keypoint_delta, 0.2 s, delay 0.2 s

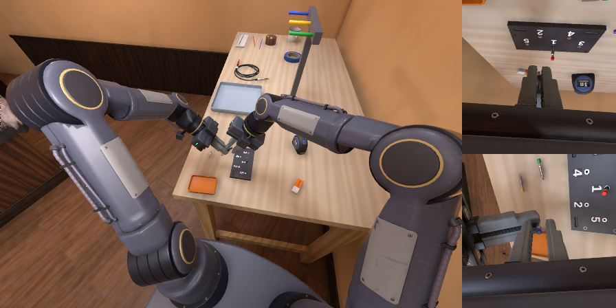R 2 513 430, -47 87 13, 84 49 -22, 16. L -21 531 435, 69 70 -18, 25 0 97, 5. Camera 626, 0 79 62, 100 0 0

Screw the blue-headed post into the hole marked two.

R500501500512508497485493504 L500500500499500495501500504
